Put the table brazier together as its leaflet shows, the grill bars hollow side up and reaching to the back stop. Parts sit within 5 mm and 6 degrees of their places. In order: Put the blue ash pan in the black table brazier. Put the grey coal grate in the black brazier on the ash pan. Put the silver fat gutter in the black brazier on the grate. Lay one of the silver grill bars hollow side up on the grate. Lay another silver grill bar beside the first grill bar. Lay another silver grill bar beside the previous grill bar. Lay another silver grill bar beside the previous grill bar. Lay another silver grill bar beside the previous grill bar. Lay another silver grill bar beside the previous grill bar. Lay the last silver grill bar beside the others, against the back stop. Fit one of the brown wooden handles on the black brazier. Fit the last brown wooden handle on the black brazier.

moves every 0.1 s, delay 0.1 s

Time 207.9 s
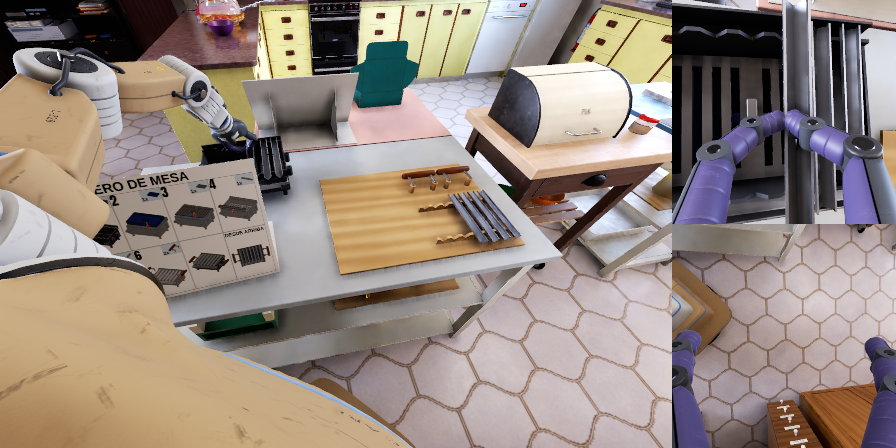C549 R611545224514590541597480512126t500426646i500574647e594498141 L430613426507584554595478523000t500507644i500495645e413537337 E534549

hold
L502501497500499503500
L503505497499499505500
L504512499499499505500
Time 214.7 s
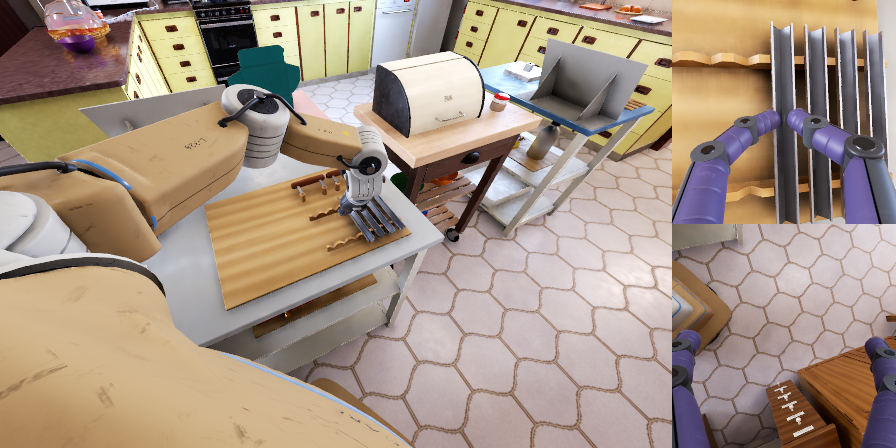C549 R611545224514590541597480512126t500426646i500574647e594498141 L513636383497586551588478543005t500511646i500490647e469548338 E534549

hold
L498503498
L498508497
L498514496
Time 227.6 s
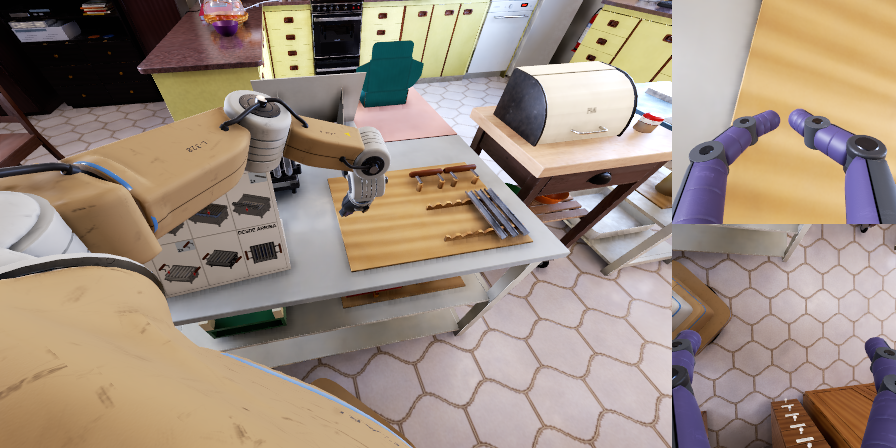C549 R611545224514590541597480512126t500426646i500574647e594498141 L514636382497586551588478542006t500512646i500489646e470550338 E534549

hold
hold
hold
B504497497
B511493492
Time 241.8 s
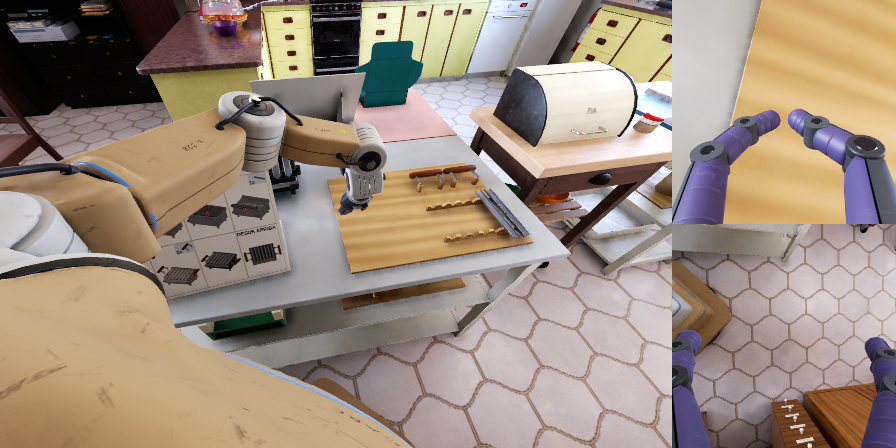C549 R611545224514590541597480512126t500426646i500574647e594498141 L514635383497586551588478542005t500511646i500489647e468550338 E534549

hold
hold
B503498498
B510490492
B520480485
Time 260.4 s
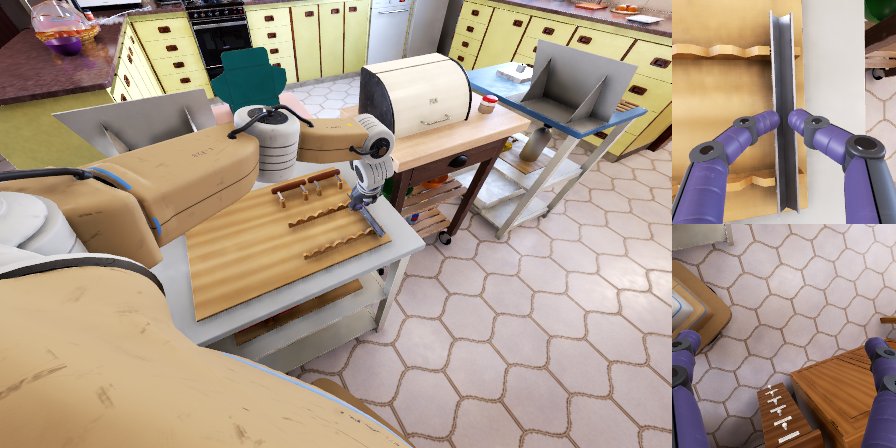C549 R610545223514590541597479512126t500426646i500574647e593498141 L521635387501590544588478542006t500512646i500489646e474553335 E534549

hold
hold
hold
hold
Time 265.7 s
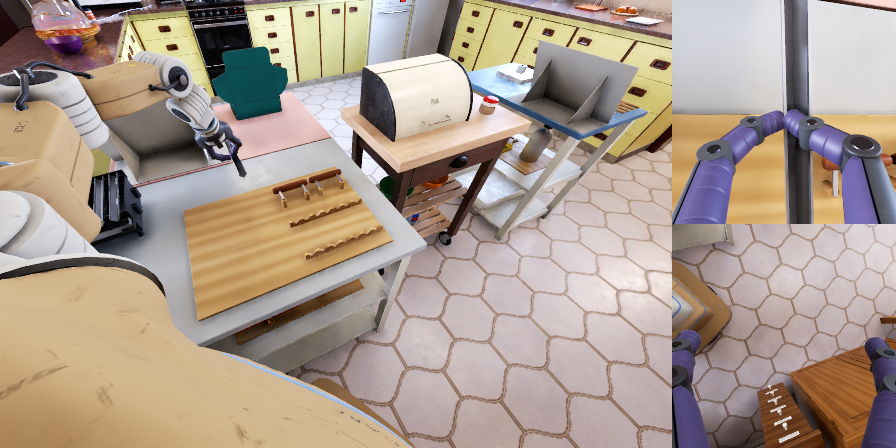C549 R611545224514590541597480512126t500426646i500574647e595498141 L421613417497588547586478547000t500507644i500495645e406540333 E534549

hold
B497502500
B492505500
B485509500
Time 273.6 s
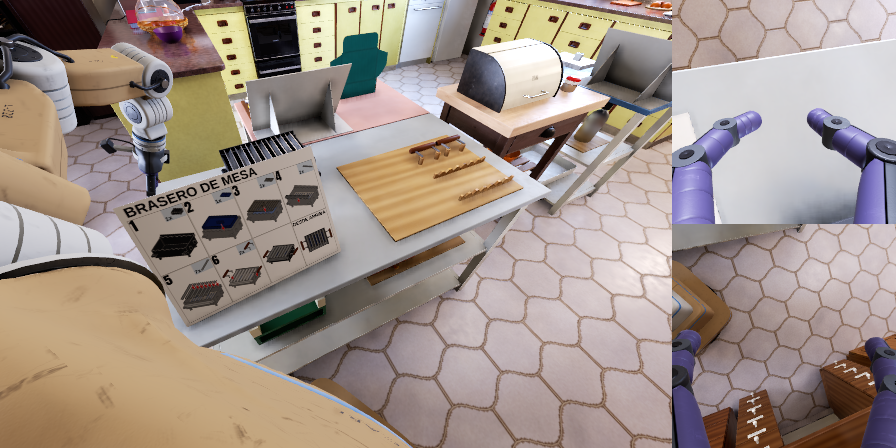C549 R611545224514590541597480512126t500426646i500574647e595498142 L380613377458591496467488594035t500526646i500474646e404532331 E534549

L493501491500493503500e503501502
L497499495500497501500e502499501
hold
hold
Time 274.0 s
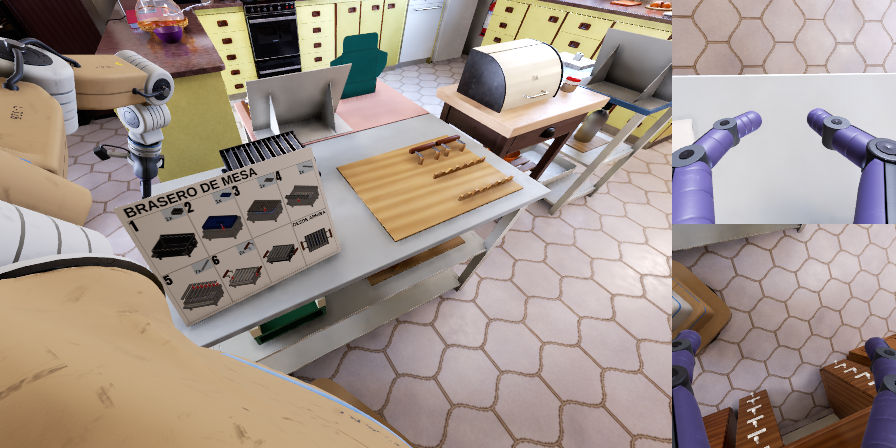C549 R611545224514590541597480512126t500426646i500574647e595498142 L376614374455589492457486589035t500526646i500474646e405532332 E534549

hold
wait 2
L501498498
L502498497
hold
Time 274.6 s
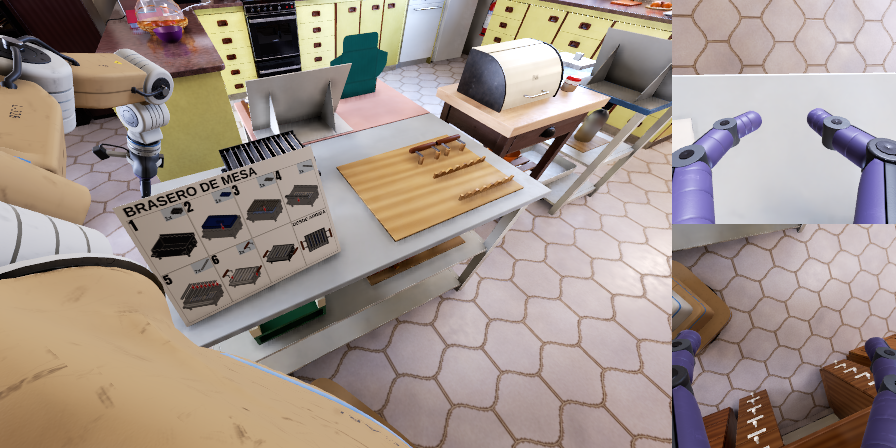C549 R611545224514590541597480512126t500426646i500574647e594498142 L377614373455589492457486589035t500526646i500474646e404532332 E534549

hold
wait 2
B502499500
B506497500
B510494500
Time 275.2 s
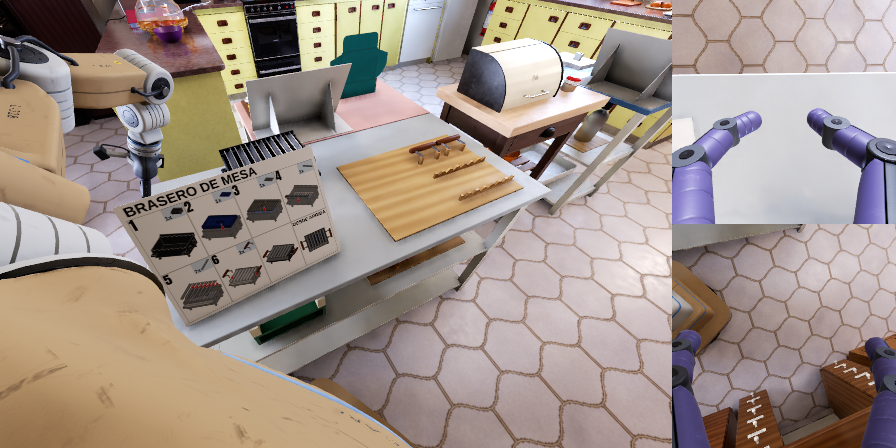C549 R611545224514590541597479512126t500426646i500574647e595498142 L377614373455589492457486589035t500526646i500474646e405532332 E534549

L502498500 B513492500
B516491500
B519489501
B523487501
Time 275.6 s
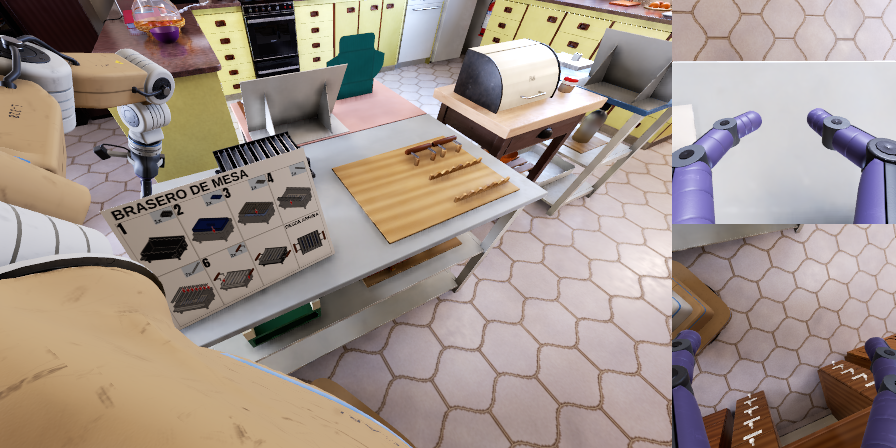C549 R611545224514590541597480512126t500426646i500574647e595498142 L377614374455589492457486589035t500526646i500474646e405532332 E534549

B526486500
B529484500
B532482500
B534480501
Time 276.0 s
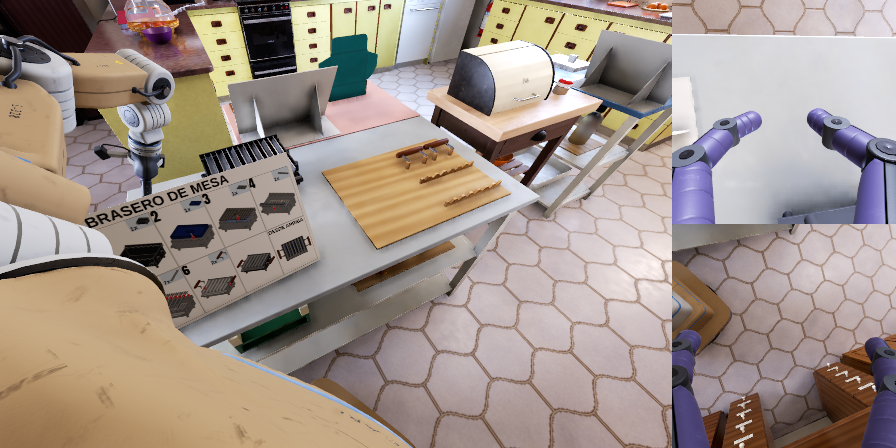C549 R611545224514590541597479512126t500426646i500574647e596498142 L377614374455589492457487589035t500526646i500474646e406532333 E534549

B538478501
B540477500
B543476500
B546474501
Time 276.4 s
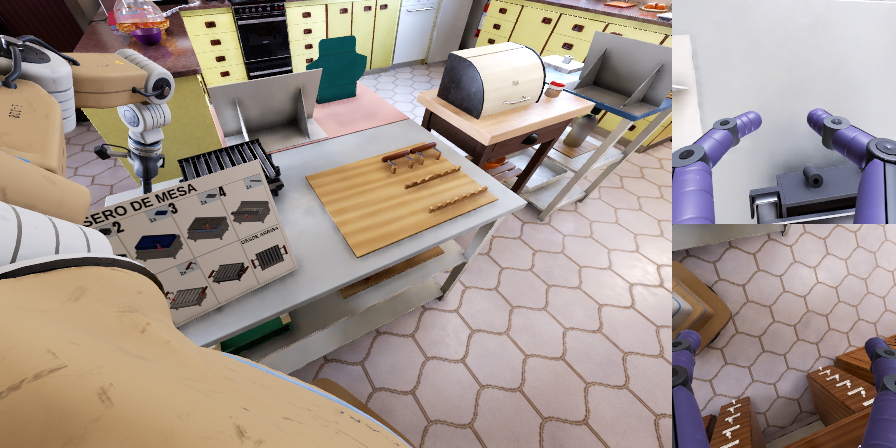C549 R611545224514590541597480512126t500426646i500574647e597498143 L377614374455589492457486589035t500526646i500474646e407532333 E534549

B548473501
B549473501
B550472501
B553470501
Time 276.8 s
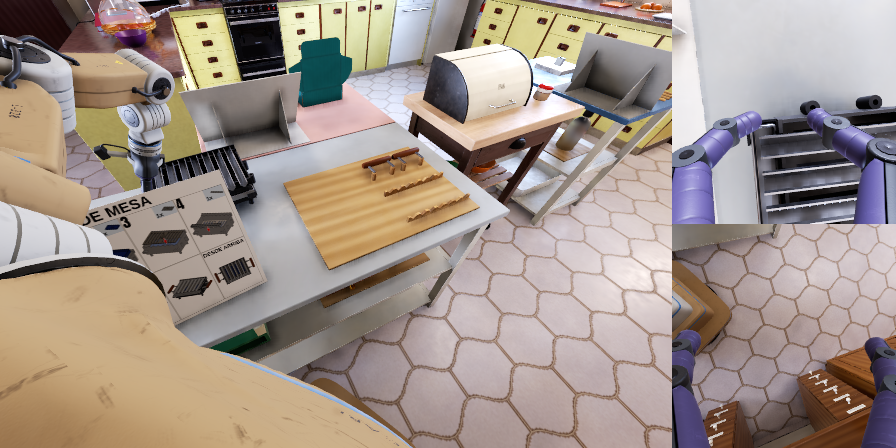C549 R611545224514590541597480512126t500426646i500574647e594498142 L377614374455589492457486589035t500526646i500474646e404532332 E534549

B553469500
B555469500
B557468501
B557468501
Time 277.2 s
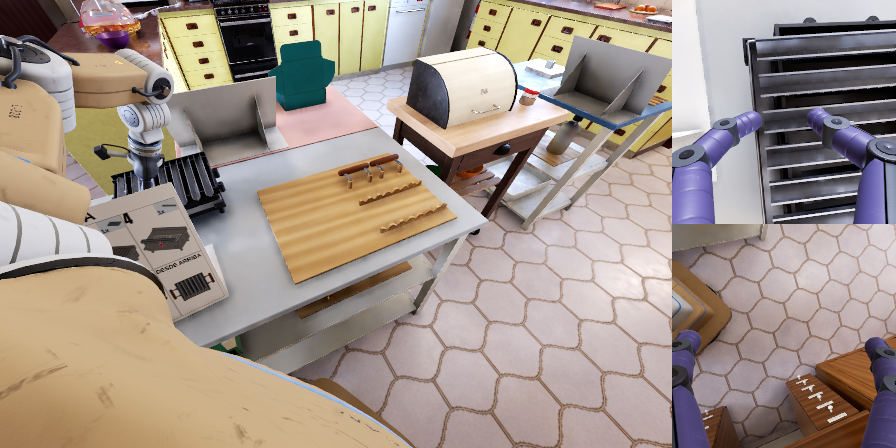C549 R611545224514590541597479512126t500426646i500574647e595498142 L377614374455589492457486589035t500526646i500474646e405532332 E534549

B558467501
B559467501
B559466501
B557467501
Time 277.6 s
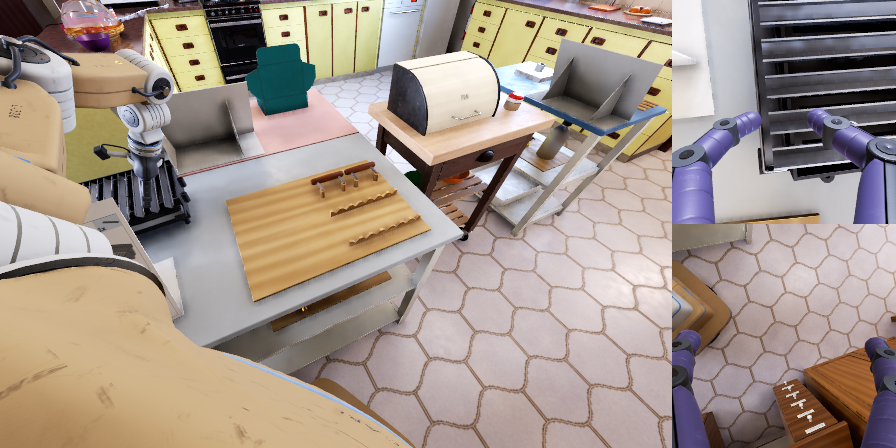C549 R611545224514590541597479512126t500426646i500574647e595498142 L377614374455589492457486589035t500526646i500474646e405532332 E534549

B557468501
B557468500
B557468500
B556468501
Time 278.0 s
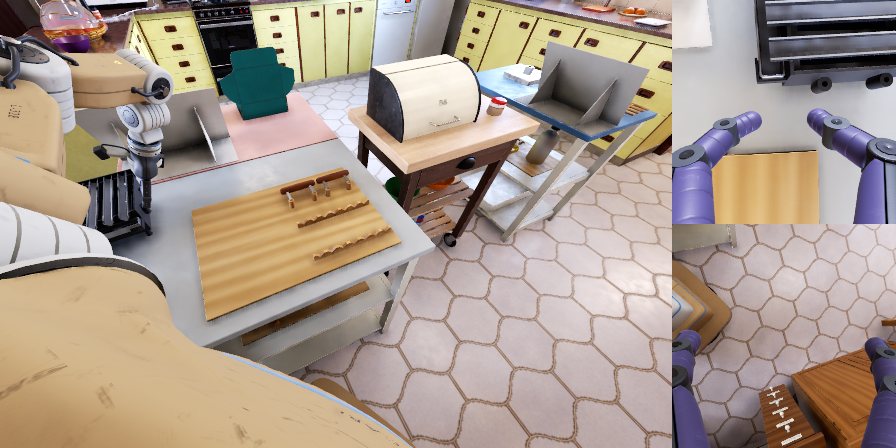C549 R611545224514590541597480512126t500426646i500574647e597498143 L377614373455589492457486589035t500526646i500474646e407532333 E534549

B556468501
B554469501
B553470501
B550472501
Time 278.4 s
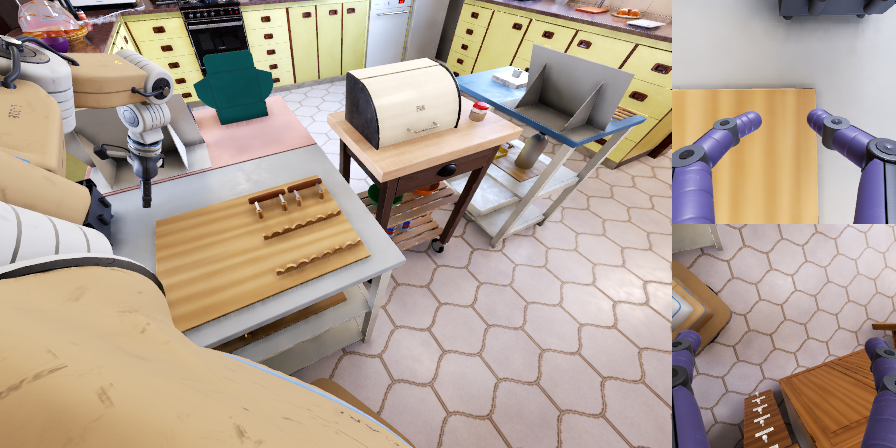C549 R611545224514590541597480512126t500426646i500574647e597498143 L377614373455589492457486589035t500526646i500474646e407532333 E534549

B549472501
B547473500
B546474500
B544476501
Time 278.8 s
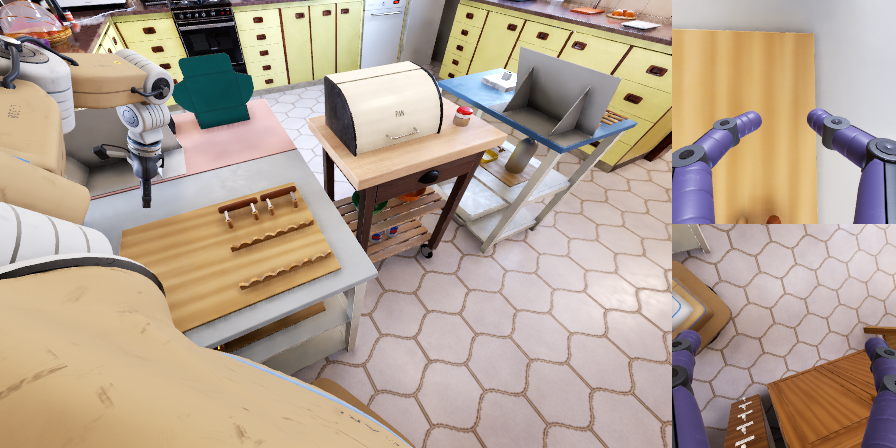C549 R611545224514590541597479512126t500426646i500574647e597498143 L377614373455589492457486589035t500526646i500474646e407532333 E534549

B540478501
B537479500
B535480500
B532482501
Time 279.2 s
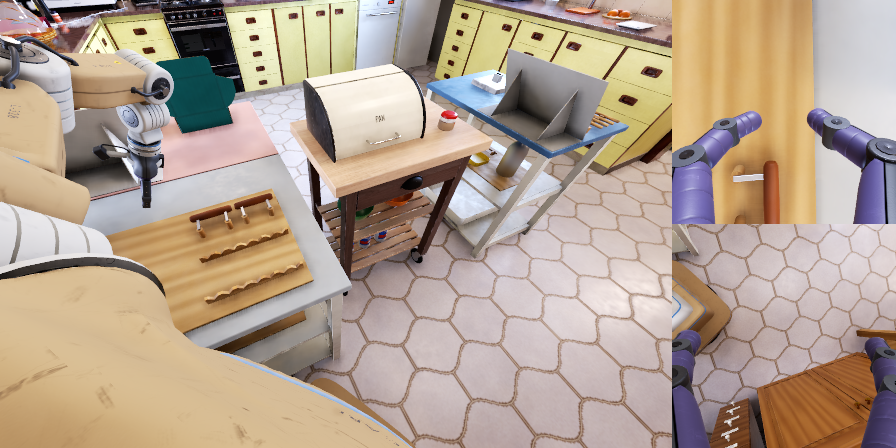C549 R610545224514590541597480512126t500426646i500574647e594498141 L377614373455589492457486589035t500526646i500474646e404532331 E534549

B530483501
B526485500
B524486500
B519489500
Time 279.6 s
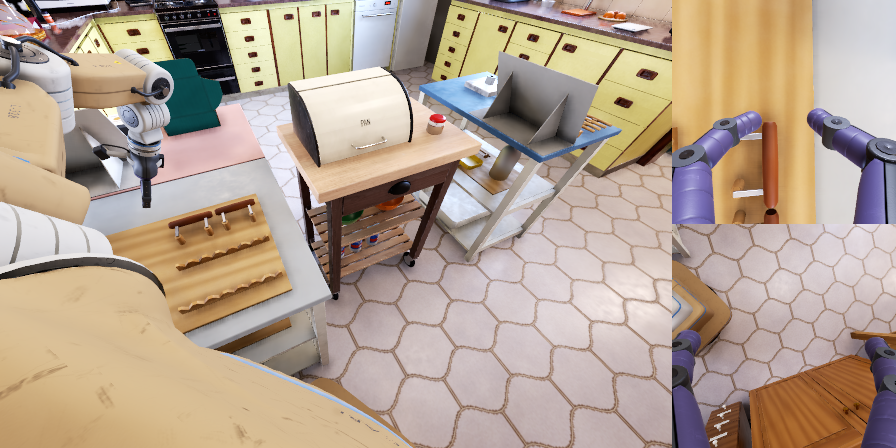C549 R610545224514590541597480512126t500426646i500574647e594498141 L377614373455589492457486589035t500526646i500474646e404532331 E534549

B517491500
B513493500
B510494501
B507496501
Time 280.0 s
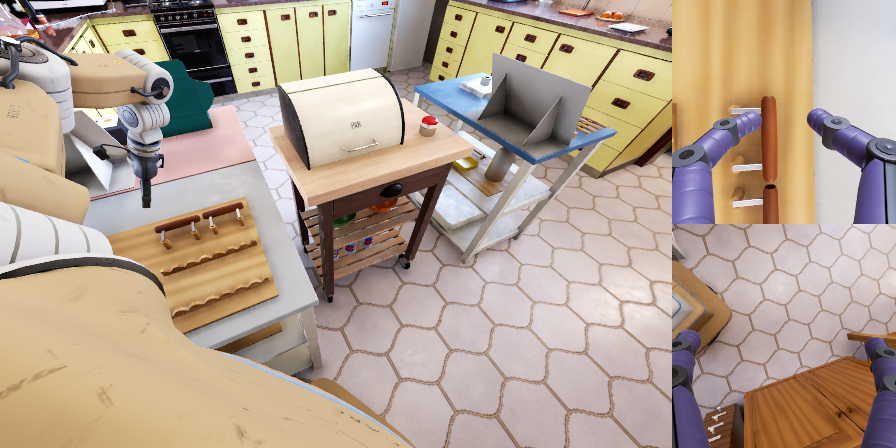C549 R610545224514590541597480512126t500426646i500574647e595498141 L377614373455589492457486589035t500526646i500474646e404532331 E534549

hold
hold
hold
L501504499
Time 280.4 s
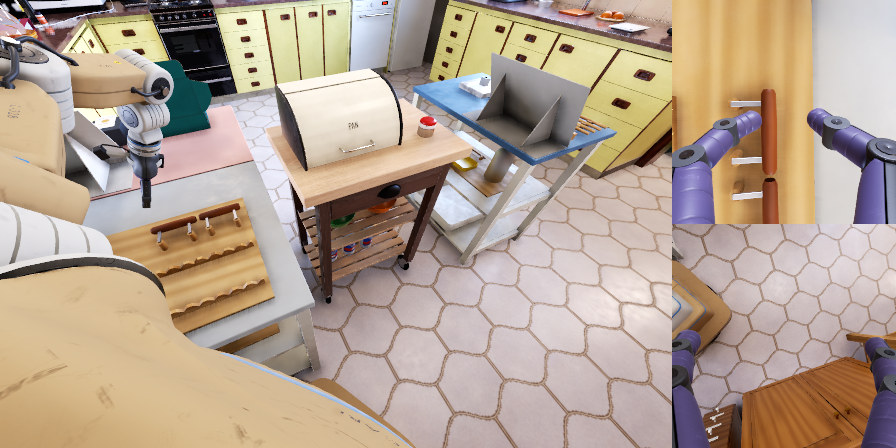C549 R610545224514590541597480512126t500426646i500574647e594498141 L377614373455589492457486589035t500526646i500474646e404532331 E534549

L504511499
L507519499
L507524499501501500500e504515504
L507527499e504518503
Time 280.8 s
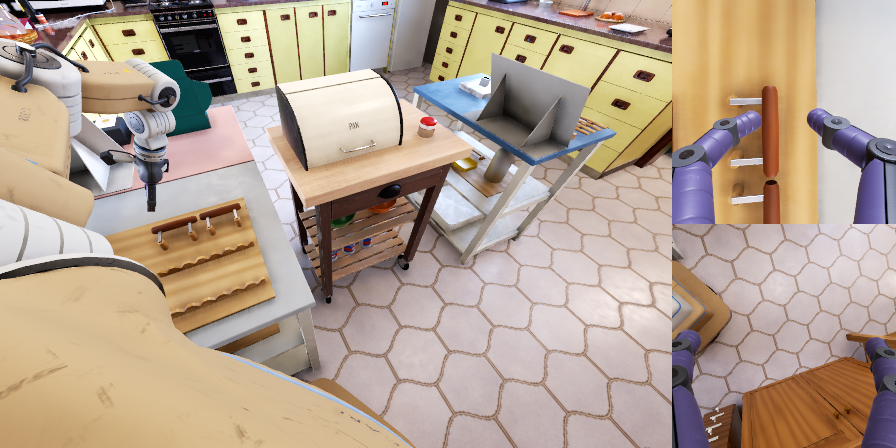C549 R611545224514590541597480512126t500426646i500574647e594498142 L378619374455589492457487589035t500526646i500474646e406534333 E534549

L507529498
L508529499500501499500
L508528500
L506524499
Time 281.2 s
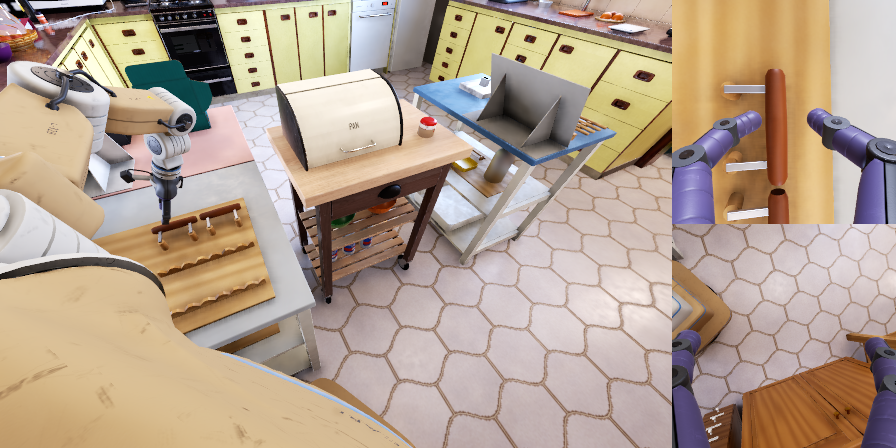C549 R611545224514590541597480512126t500426646i500574647e595498142 L381632374455589492458486590035t500526646i500474646e409541335 E534549

L504519499501501500500
L501513499
L500510499
L500505498
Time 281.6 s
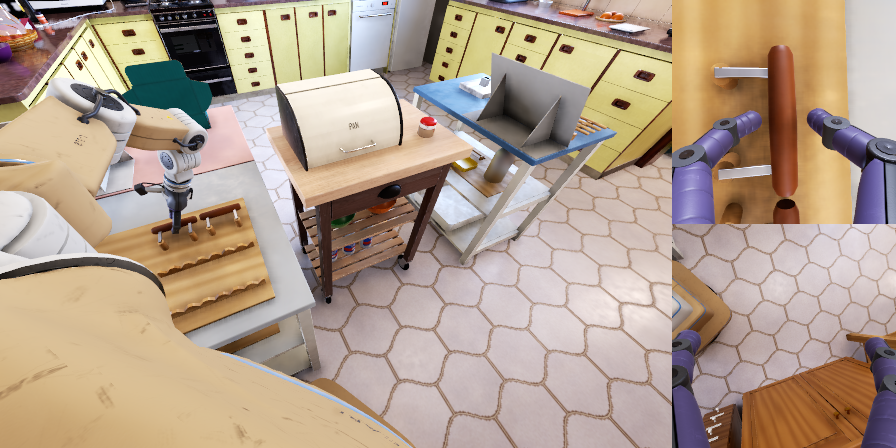C549 R611545224514590541597480512126t500426646i500574647e594498141 L383641374455589493459486590035t500526646i500474646e412546336 E534549

hold
hold
Lt500495500i500505500
Lt500489500i500511500
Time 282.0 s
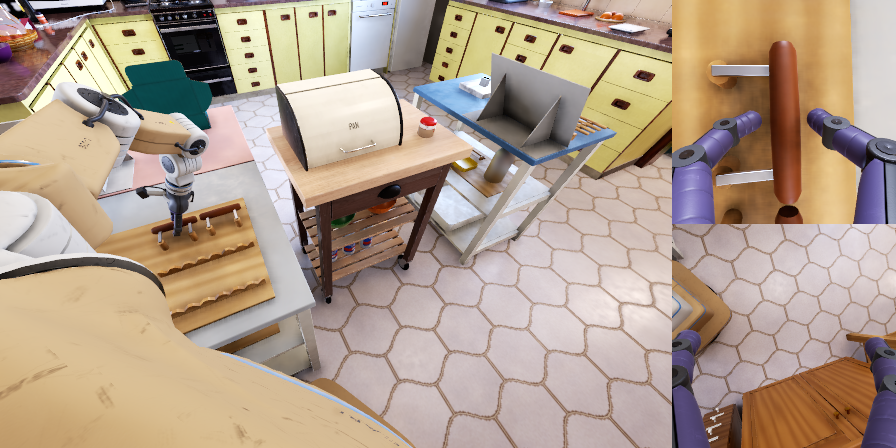C549 R611545224514590541597480512126t500426646i500574647e594498142 L383642374455589493459486590035t500526646i500475646e413547336 E534549

Lt500489500i500511500
L500499499t500498500i500505499
L500499499t500490495i500516493
Lt500480490i500530484
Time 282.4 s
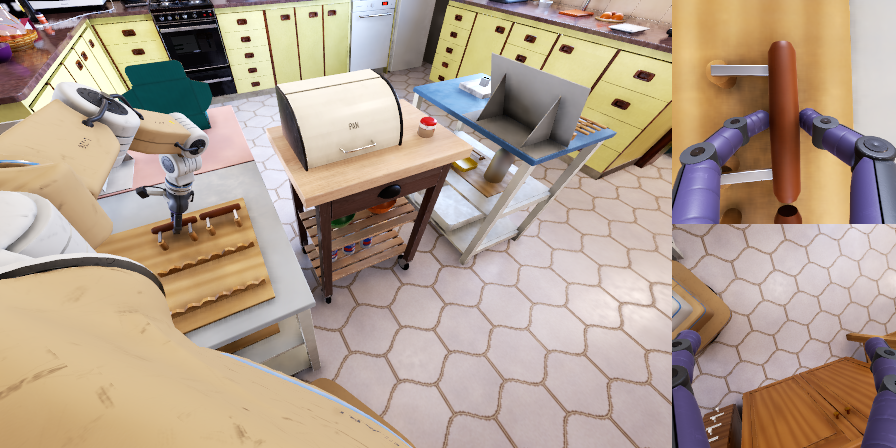C549 R611545224514590541597480512126t500426646i500574647e594498141 L383642374455589493459486590020t500519646i500482647e413547336 E534549

Lt500474486i500536478
Lt500475487
Lt500474487i500537478
hold
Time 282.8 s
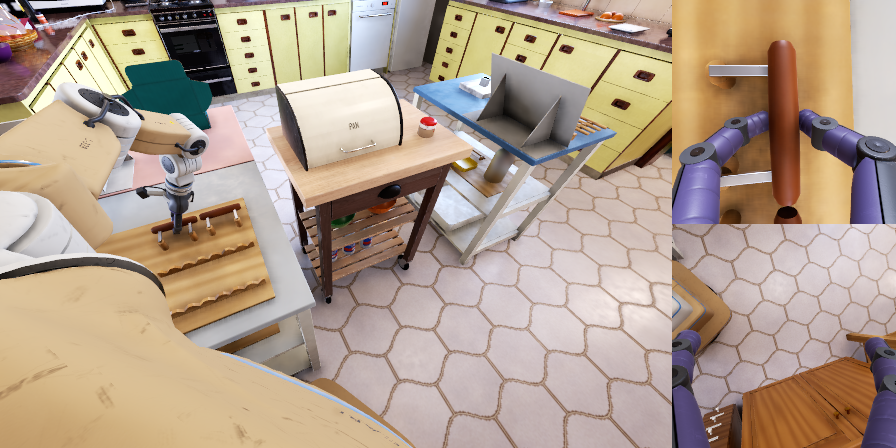C549 R611545224514590541597480512126t500426646i500574647e594498141 L383643374455589493459486590016t500517644i500484645e413547336 E534549

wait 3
L501497499
hold
hold
L501498499
hold
L501497499
L501490499
L501483499
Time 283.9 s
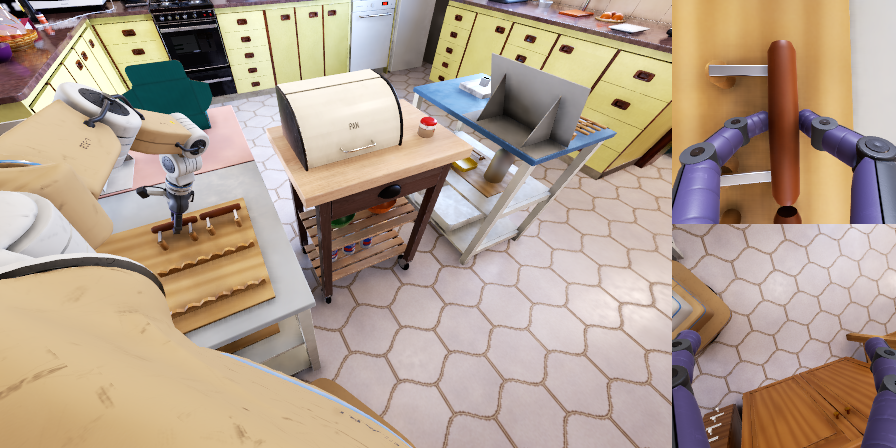C549 R611545224514590541597480512126t500426646i500574647e595498142 L383642374455589493459486590016t500517644i500484645e413547336 E534549

L501477499
L501474499
L501470500500502499500
L502468503500505499500
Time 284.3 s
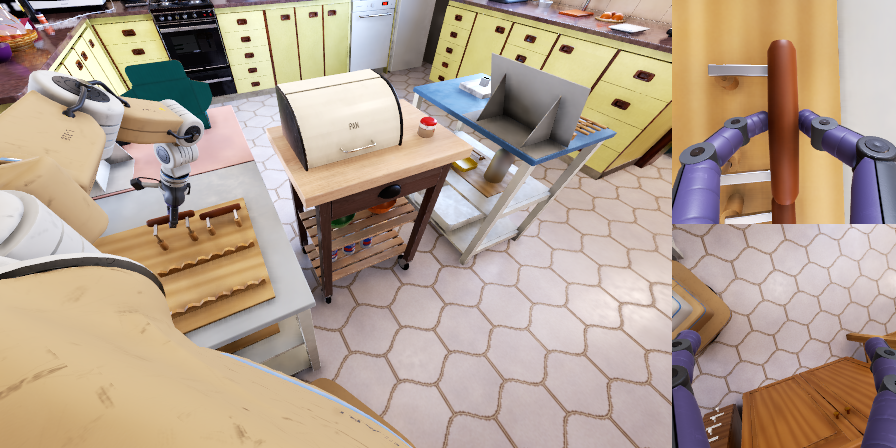C549 R611545224514590541597480512126t500426646i500574647e595498142 L383635374455589494459486590016t500517644i500484645e410542335 E534549

L504472508499510497500
L506479513499515496500
L507484516499518496500
L508487518500520496500
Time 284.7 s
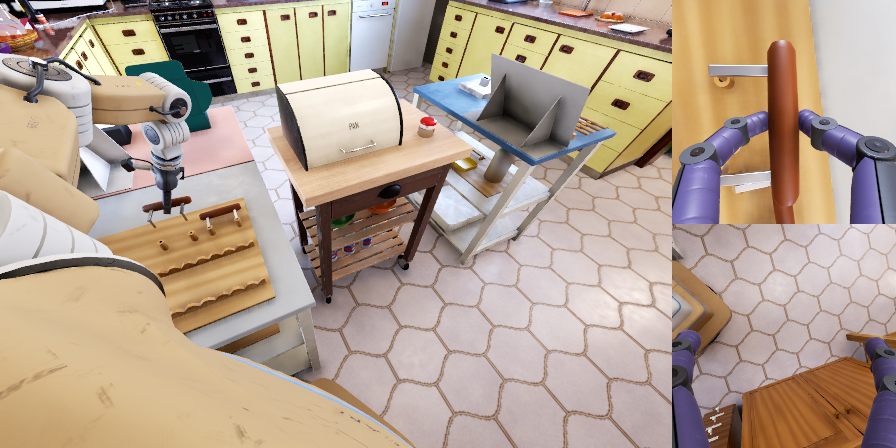C549 R611545224514590541597480512126t500426646i500574647e594498142 L385624378458591499471488595016t500517644i500484645e405537333 E534549

L508488518500520496500
L508489517500520497500
L508489517501520497500
L508489518501520497500
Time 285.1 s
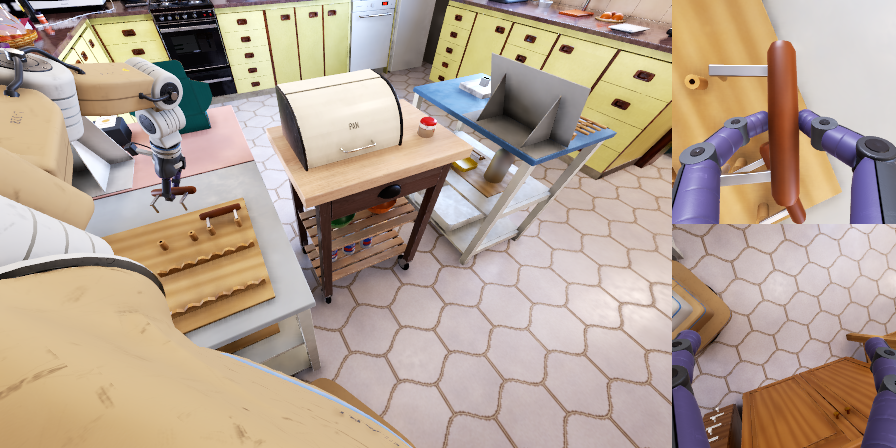C549 R611545224514590541597480512126t500426646i500574647e594498142 L388620386464593509498489599016t500517644i500484645e404535332 E534549

L508489517502520498500
L508489518502520499500e496500497
L507490517502520499500e496501497
L507490518502520499500e497500497
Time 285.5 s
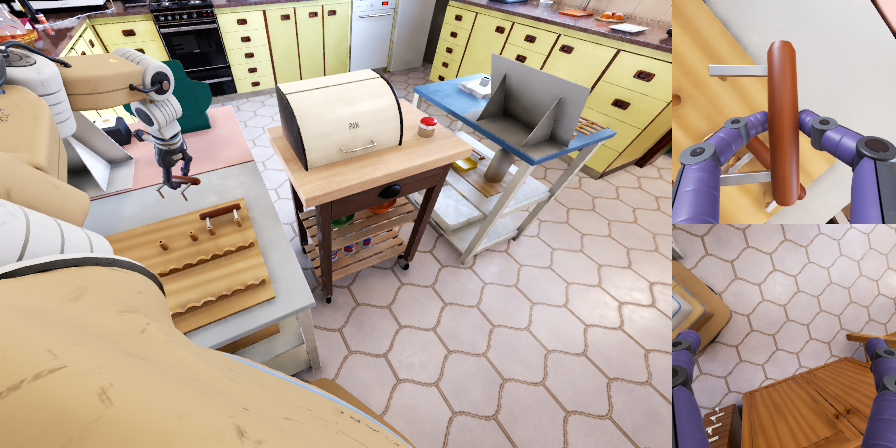C549 R611545224514590541597480512126t500426646i500574647e594498142 L392616394472594520526487596016t500517644i500484645e402534330 E534549

L508490517503520500500e497500498
L508491518504520500500e497501498
L508491517504519501500e498501499
L508491517504519501500e499500499
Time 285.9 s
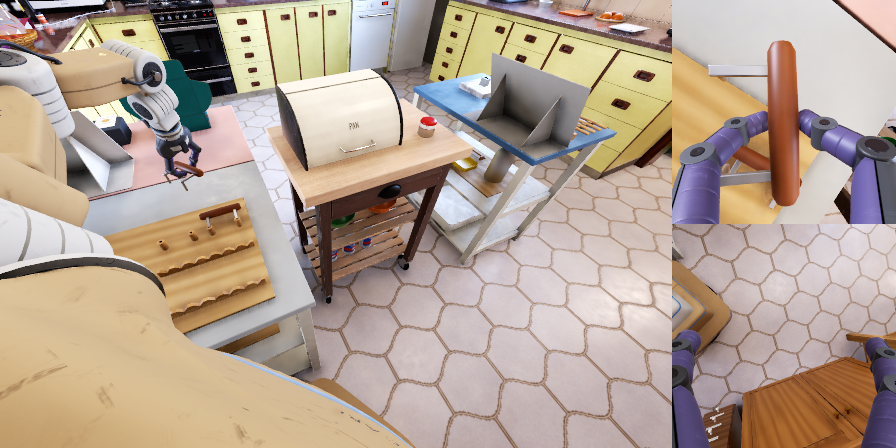C549 R611545224514590541597480512126t500426646i500574647e594498142 L395613402480593531553484584016t500517644i500484645e401534330 E534549

L508492517504520502500e500500500
L507492517505520502500
L507493515505518502500
L506493514504515502500
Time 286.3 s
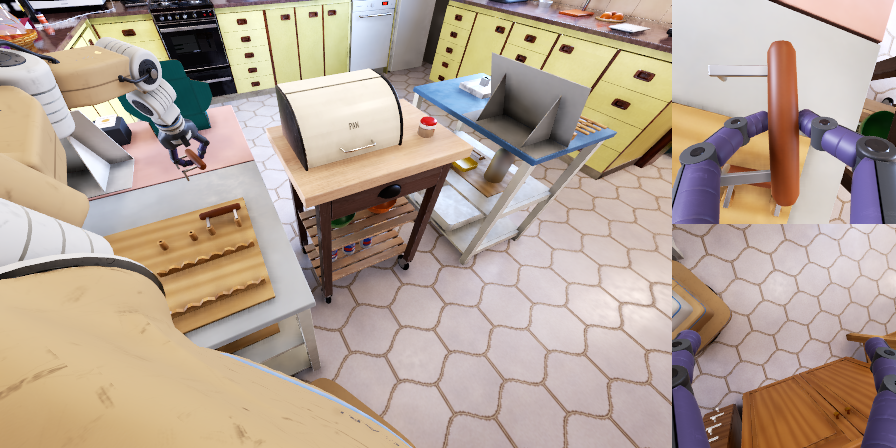C549 R611545224514590541597480512126t500426646i500574647e594498141 L398610410487591540574482565016t500517644i500484645e401534330 E534549

L505494510503512502500
L503495507503508501500
L502496503502504500500
hold
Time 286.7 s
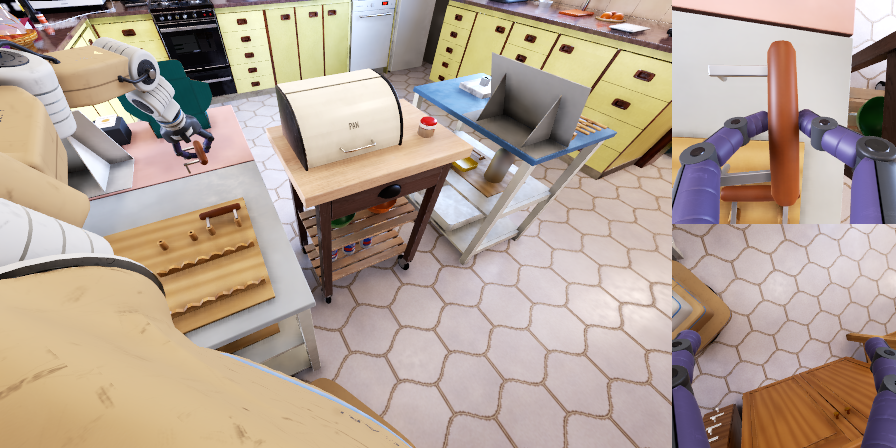C549 R611545224514590541597480512126t500426646i500574647e594498141 L400608416493588546585481549016t500517644i500484645e402534330 E534549

hold
L500498498
hold
B497502500
B492505500
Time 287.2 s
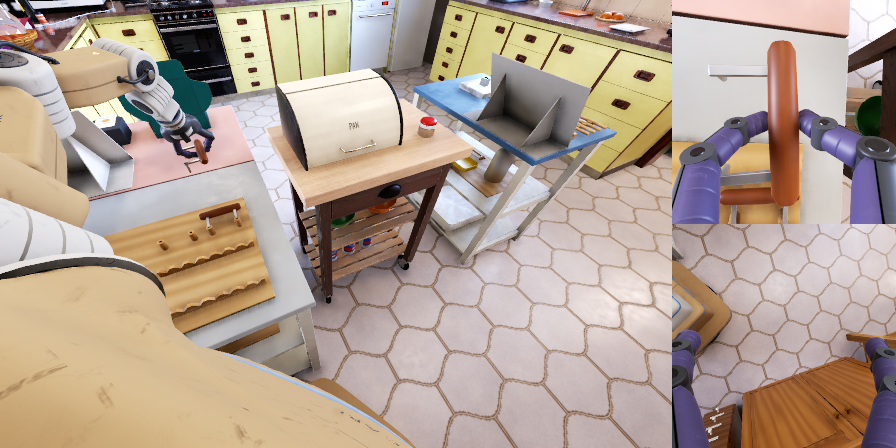C549 R611545224514590541597480512126t500426646i500574647e594498141 L400608416493588547585481548016t500517644i500484645e402534330 E534549

B485508500
B479512499
B472516499
B467518499
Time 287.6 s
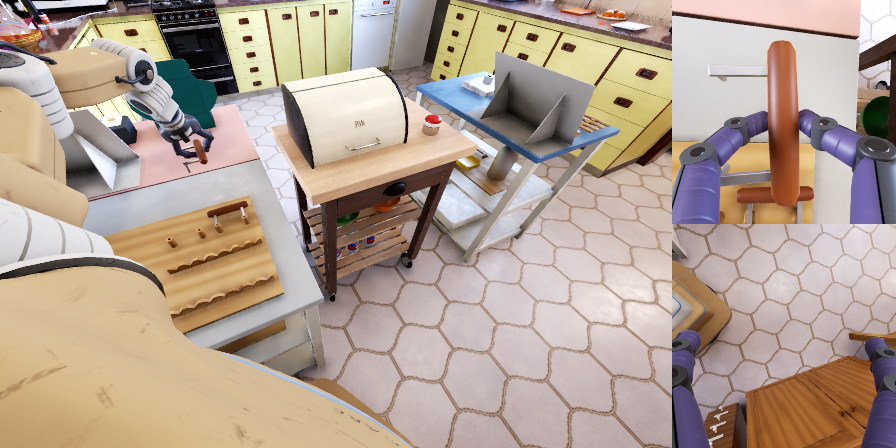C549 R610545224514590541597480512126t500426646i500574647e595498142 L400608415493588547585481548016t500517644i500484645e402534330 E534549

B461521499
B456525499
B452528499
B448529499
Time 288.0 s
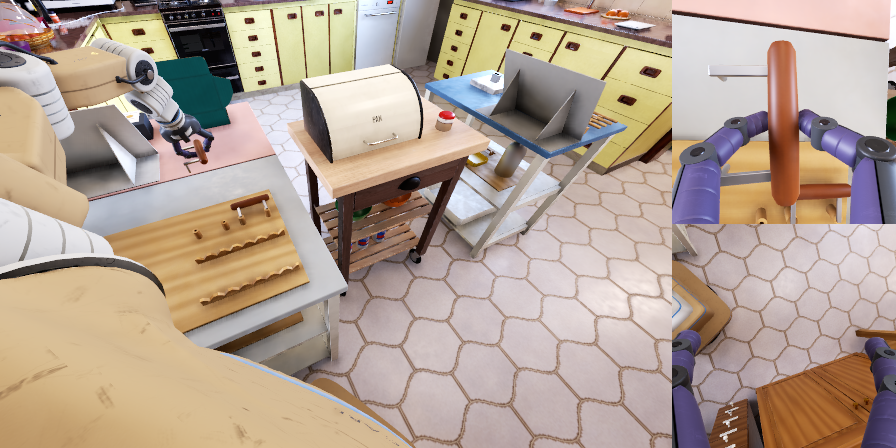C549 R610545224514590541597480512126t500426646i500574647e596498142 L400608415493588547585481548016t500517644i500484645e403534331 E534549

B444531498
B441533498
B440534498
B438535499
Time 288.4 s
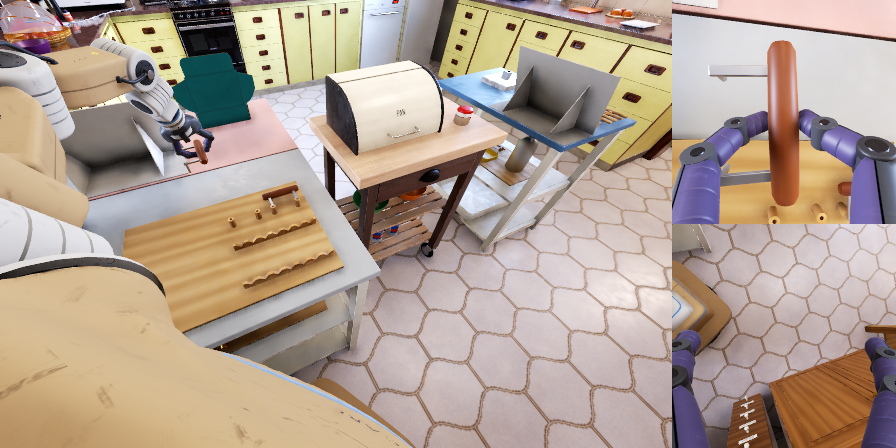C549 R610545224514590541597480512126t500426646i500574647e594498141 L400608416493588547585481548016t500517644i500484645e401534330 E534549

B439534499
B439534498
B439534498
B441534498
